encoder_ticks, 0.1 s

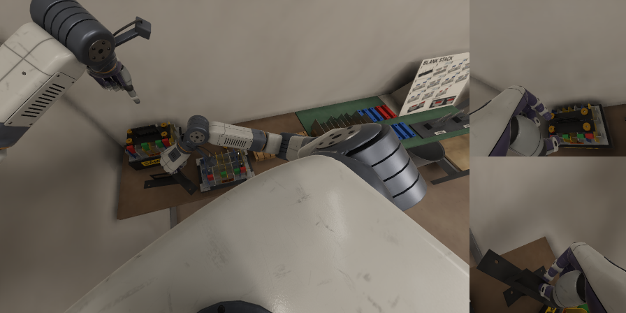R joints 26 29 -45 113 57 -67 -45, 440 -15 170, 26 9 -96, -5 100 8, 0, tips 15 40 124, 17 52 125, 7 45 62, -10 42 57, -22 41 52. L joints 85 12 -72 92 49 -98 72, 587 -37 418, 0 0 -100, -100 -2 0, 15, tips 15 -26 124, 15 -68 126, 7 -44 74, -10 -40 66, -22 -39 59. Torso joints 889. Base. Head -38 61. Camera 102 -40 732, 38 -30 -87, -61 -79 0
2339,2375,1531,3335,2691,1284,1533,0,15,40,124,17,52,125,7,45,62,-10,42,57,-22,41,52,3020,2179,1230,3100,2606,931,2871,15,15,-26,124,15,-68,126,7,-44,74,-10,-40,66,-22,-39,59,889,0,0,2048,1620,2742

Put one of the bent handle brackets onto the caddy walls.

2256,2389,1575,3416,2528,1288,1712,0,16,51,120,19,39,120,7,45,62,-10,42,57,-22,42,51,3021,2180,1230,3101,2606,930,2871,15,15,-26,124,15,-67,125,6,-43,74,-10,-40,66,-21,-39,59,889,0,0,2048,1620,2741
